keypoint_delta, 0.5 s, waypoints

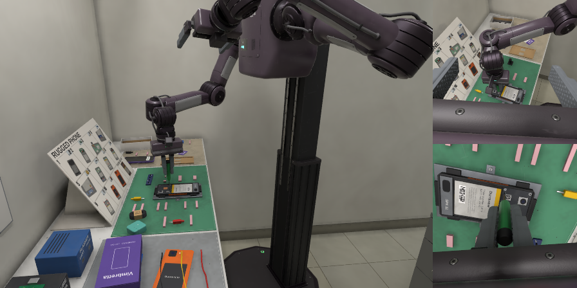R -183 450 955, 0 100 0, -93 0 -37, 14. L -39 5 793, -42 45 79, 90 13 41, 110. Base. Camera 562, 0 34 94, 100 0 0

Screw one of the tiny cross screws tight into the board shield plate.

R501507499486501494511501506 L499500500501500499501500499 B500500500
